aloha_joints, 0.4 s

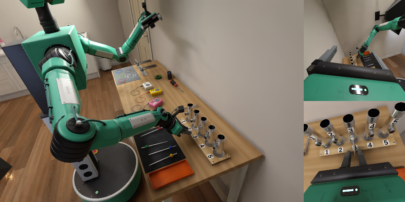R joints 27 77 -59 110 22 -34 -115, 558 -465 881, 70 0 -72, 0 -100 0, 22. L joints 55 18 -22 94 -67 77 -63, 593 28 1326, -17 -98 -7, -90 18 -39, 110. Torso joints 727. Camera 273 -1011 1497, 19 81 -56, 94 -31 -13
[0.962, 0.319, -0.386, 1.634, -1.165, 1.345, -1.108, 1.00, 0.463, 1.345, -1.038, 1.916, 0.375, -0.599, -2.003, 0.20, 0.727]

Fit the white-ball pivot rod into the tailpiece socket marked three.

[0.962, 0.319, -0.386, 1.638, -1.165, 1.344, -1.105, 1.00, 0.457, 1.343, -1.034, 1.915, 0.359, -0.595, -1.990, 0.27, 0.727]
